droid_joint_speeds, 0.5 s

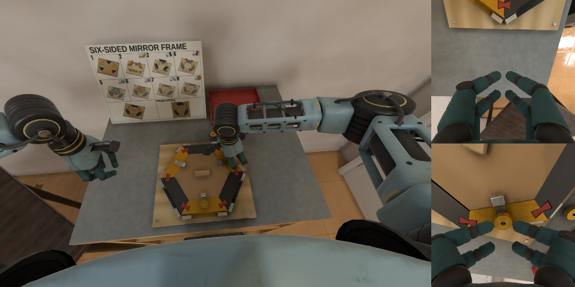R joints 76 30 -99 108 69 -87 62, 402 -89 43, 5 -14 -99, 94 34 0, 25, tips 18 -21 109, 19 21 109, -19 21 109, -19 -20 109. L joints 117 84 -124 135 -93 83 -128, 340 290 140, 0 0 -100, -100 -1 0, 7, tips 19 12 131, 19 -11 131, -19 -12 131, -19 11 131. Torso joints 752. Base. Head -5 58. Camera 122 -5 587, 53 -5 -85, -9 -100 0

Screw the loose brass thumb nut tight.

[0.17, 0.06, -0.19, 0.10, -0.05, 0.42, -2.03, 0.76, 0.000, -0.002, 0.000, 0.000, 0.000, 0.000, 0.000, 0.000, 0.000, 0.000, 0.000, 0.000, 0.00, 0.00, 0.00, 0.00, 0.00, 0.00, 0.00, 0.93, 0.000, 0.000, 0.000, 0.000, 0.000, 0.000, 0.000, 0.000, 0.000, 0.000, 0.000, 0.000, 0.000, 0.000, 0.000, 0.000, 0.00, 0.00]
